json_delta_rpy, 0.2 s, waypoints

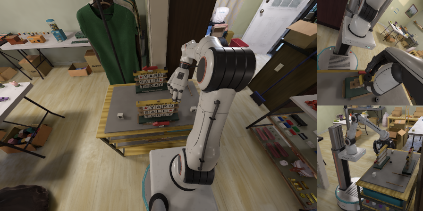R 478 -37 252, 0 1 -100, -84 55 0, 27, tips 21 40 177, 34 89 178, 9 89 178, -14 61 79, -31 59 72. Base. Head -6 53. Camera 15 148 798, 60 -6 -80, -11 -99 0

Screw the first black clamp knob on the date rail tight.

{"arm": {"position": {"x": -0.8, "y": 0.4, "z": 0.2}, "rotation": {"roll": 0.0, "pitch": 0.1, "yaw": 9.5}, "grip": 0.30, "thumb": {"thumb_x": 0.0, "thumb_y": -7.0, "thumb_z": 0.0}, "index": {"index_x": -0.1, "index_y": 7.4, "index_z": -0.1}, "middle": {"middle_x": 0.0, "middle_y": 8.4, "middle_z": -0.1}, "ring": {"ring_x": 0.0, "ring_y": -2.0, "ring_z": 5.5}, "little": {"little_x": 0.5, "little_y": -2.0, "little_z": 5.0}}, "base": {"forward": -0.1, "left": -0.1, "turn_left": 0.0}}
